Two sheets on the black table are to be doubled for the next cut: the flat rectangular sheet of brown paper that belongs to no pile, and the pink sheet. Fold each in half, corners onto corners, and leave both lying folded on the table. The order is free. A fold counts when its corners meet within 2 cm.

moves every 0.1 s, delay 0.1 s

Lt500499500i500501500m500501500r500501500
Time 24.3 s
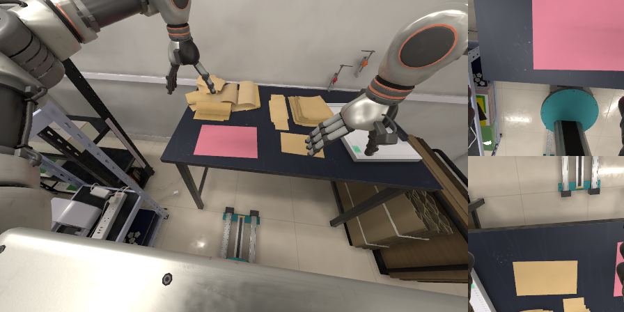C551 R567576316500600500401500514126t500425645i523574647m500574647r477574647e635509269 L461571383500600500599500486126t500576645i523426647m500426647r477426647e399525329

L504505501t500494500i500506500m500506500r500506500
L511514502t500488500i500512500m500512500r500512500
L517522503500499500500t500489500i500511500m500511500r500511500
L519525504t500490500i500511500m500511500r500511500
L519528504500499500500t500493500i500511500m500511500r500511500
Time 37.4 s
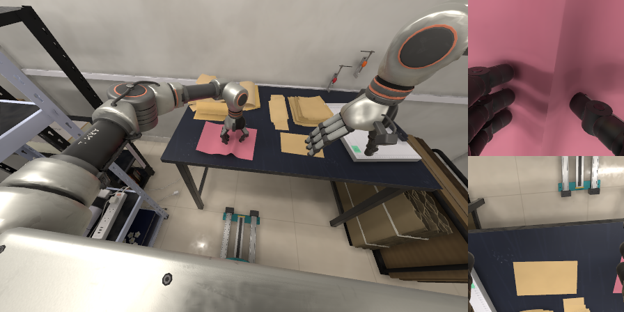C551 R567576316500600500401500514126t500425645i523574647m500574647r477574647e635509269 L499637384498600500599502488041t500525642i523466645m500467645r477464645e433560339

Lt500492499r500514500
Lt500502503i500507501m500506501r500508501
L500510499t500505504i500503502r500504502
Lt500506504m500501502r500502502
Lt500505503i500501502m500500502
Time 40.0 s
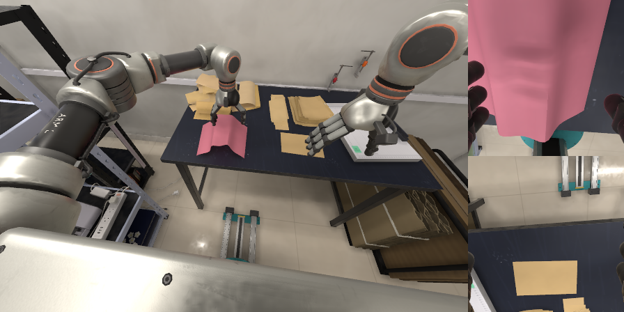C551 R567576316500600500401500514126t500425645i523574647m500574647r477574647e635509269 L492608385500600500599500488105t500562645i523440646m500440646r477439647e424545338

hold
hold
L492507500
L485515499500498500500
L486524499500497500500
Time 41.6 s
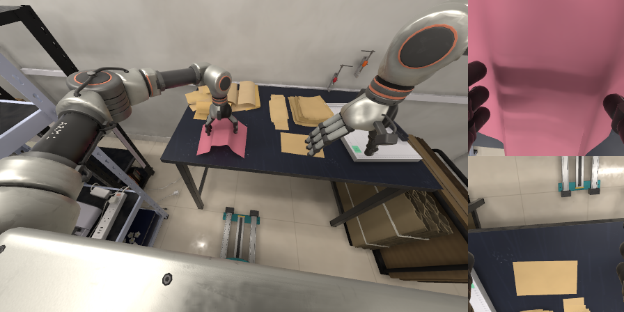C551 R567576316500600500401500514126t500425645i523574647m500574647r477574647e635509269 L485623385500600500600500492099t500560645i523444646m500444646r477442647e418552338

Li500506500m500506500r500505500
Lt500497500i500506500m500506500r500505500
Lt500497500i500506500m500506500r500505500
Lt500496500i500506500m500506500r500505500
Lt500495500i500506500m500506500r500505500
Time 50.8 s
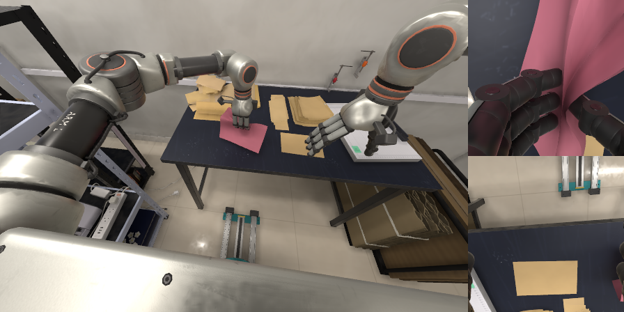C551 R567576316500600500401500514126t500425645i523574647m500574647r477574647e635509269 L509611377504600503529496596004t500527643i523506643m500505644r477506644e432544338

L506503498498490503500
L503502499499494502500
hold
L499500500
hold
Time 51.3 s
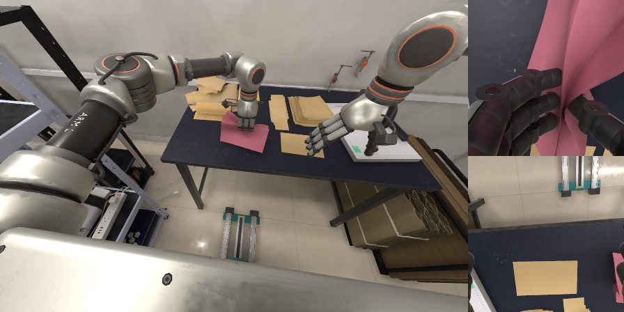C551 R567576316500600500401500514126t500425645i523574647m500574647r477574647e635509269 L511612376500600501513500599004t500527643i523505644m500505644r477506644e438544338

hold
L500502500r500501499
L500504500499501499500t500502500i500488503m500489503r500488503
L500505501t500515502i500468505m500467505r500465505
L500504501t500524502i500448503m500449502r500453503
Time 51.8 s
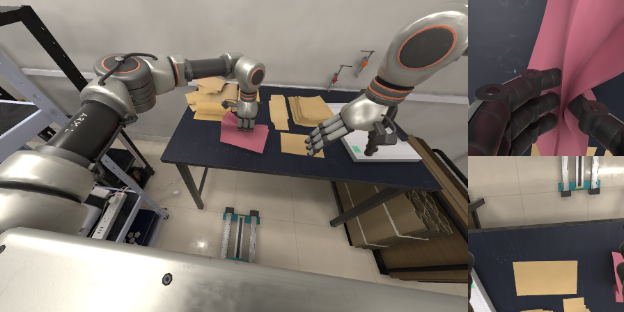C551 R567576316500600500401500514126t500425645i523574647m500574647r477574647e635509269 L511613376501600500514500599012t500529643i523500645m500499646r477499646e437545338

L500503500t500523501i500455500m500456499r500454499
L500503501i500472498m500473498r500471497
L500504501t500507500i500488498m500488498r500486498
L500504501t500502500
L500503501
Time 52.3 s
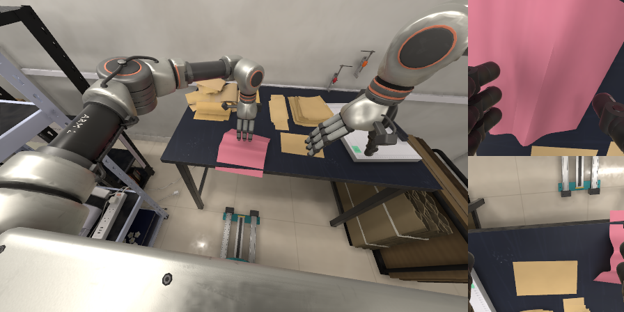C551 R567576316500600500401500514126t500425645i523574647m500574647r477574647e635509269 L511615376501600500515500599083t500552645i523451647m500452647r477451647e437546339

L500503501
L500503501
L500503501
L500503501
L500503501
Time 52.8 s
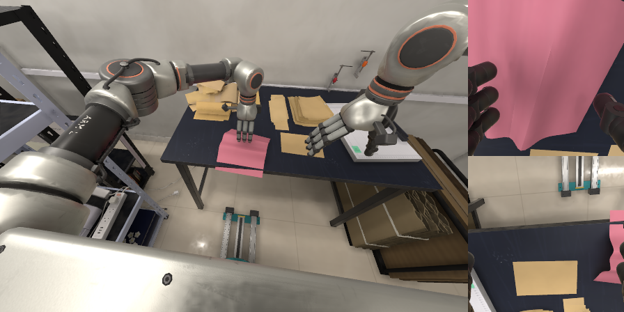C551 R567576316500600500401500514126t500425645i523574647m500574647r477574647e635509269 L511617377501600500514500599085t500552645i523450647m500450646r477450647e438547339

hold
L501501500
hold
L500500501
L500498501
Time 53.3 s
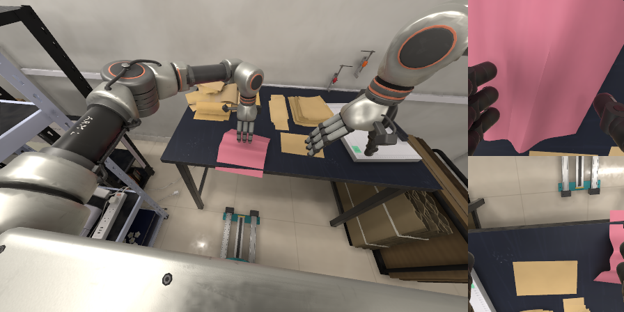C551 R567576316500600500401500514126t500425645i523574647m500574647r477574647e635509269 L511618377501600500514500599085t500552645i523450647m500450646r477450647e438548339

L500496501
L500494501
L500493501
hold
hold
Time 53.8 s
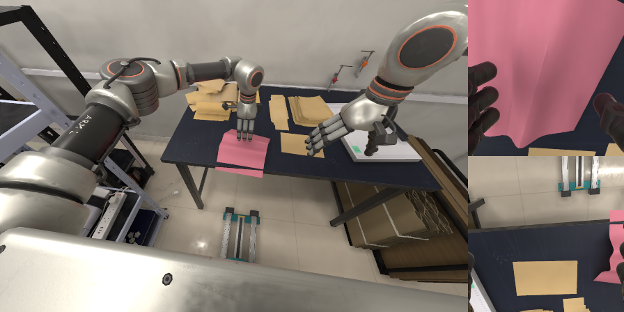C551 R567576316500600500401500514126t500425645i523574647m500574647r477574647e635509269 L511615378501600500515500599085t500552645i523450647m500450646r477450647e438547338

L500500500
hold
R500501501500500501500t500502500i500498500m500498500r500498500 L500497500
R498506507501501506500t500508500i500492500m500492500r500492500 L497487500
R496512513503501511500t500512500i500488500m500488500r500488500 L492476500
R496516517503501515500t500511500i500489500m500489500r500489500 L482472499500500501500
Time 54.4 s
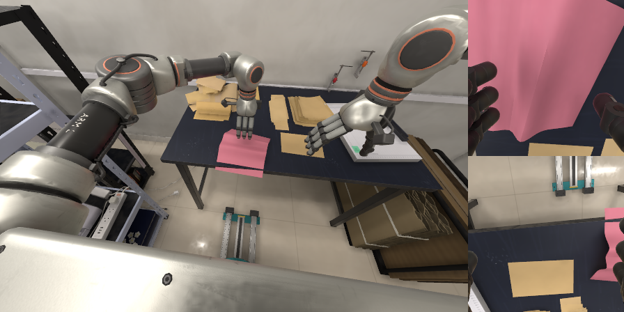C551 R566578318494600501401494515121t500430646i523568647m500568647r477568647e636510268 L510611378501600500515500599085t500552645i523450647m500450646r477450647e438545338

R495518519504501517500t500509499i500490499m500490499r500490499 L472473499e474481498
R494520520504502518500t500507499i500489499m500489499r500489499 L466478499e469484497
R493520520504502518500t500506500i500489500m500489500r500489500 L462483499e465487495
R493520520504502518500t500506500i500488500m500488500r500488500 L460487500e464491494
R492520519505501519500t500507500i500487500m500487500r500487500 L461491500
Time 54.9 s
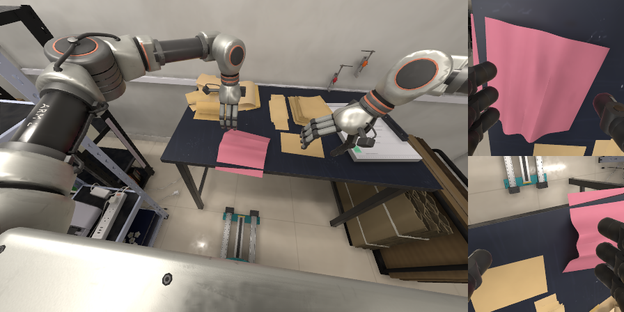C551 R562588329463592508409462516092t500442645i523551647m500551647r477551647e643525267 L493598378500600500515499599085t500552645i523450647m500450646r477450647e422536337

R492521519505501519500t500508500 L467494499
R493521519504502518500t500509500i500495500m500495500r500495500 L476496499
R493521519504502518500t500510499i500497500m500497500r500497500 L487498500
R492522519505502519500t500511499
R491522518505502519500t500502500i500497500m500497500r500497500
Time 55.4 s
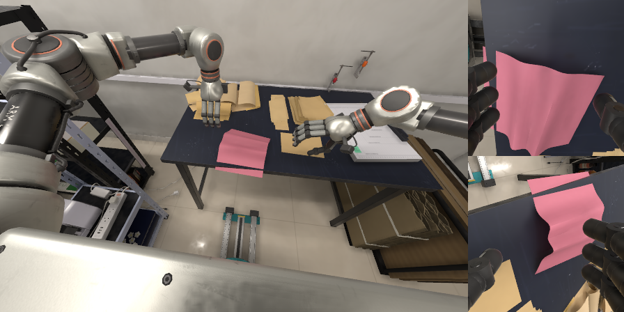C551 R557599340434574516428432514069t500453645i523540646m500540646r477540646e647541266 L480596377500600500515500599085t500552645i523450647m500450646r477450647e409534334

R491522518505502519500t500512499i500492499m500492499r500492499
R489523517504502519500t500503500i500501500m500501500r500501500
R488523516504502518500t500511499i500497500m500497500r500497500
R488523516505502518500t500499501i500504501m500504501r500504501
R487523515505503519500t500498500
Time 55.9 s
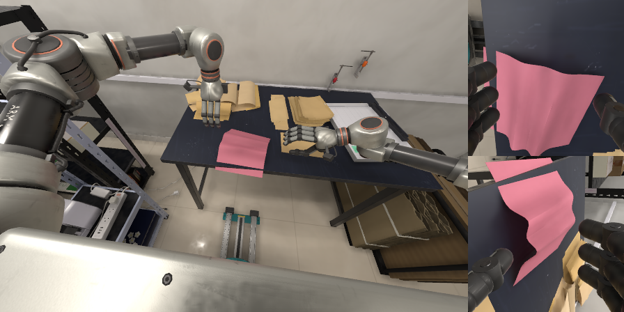C551 R551612351413543523458410509056t500463645i523536646m500536646r477536646e644567268 L480596377500600500514500599085t500552645i523450647m500450646r477450647e409534334

R485524513504503519500i500503500m500503500r500503500
R485524512504502518500t500498500
R487520509504502515500
R489514505503502512500
R494507502502502507500
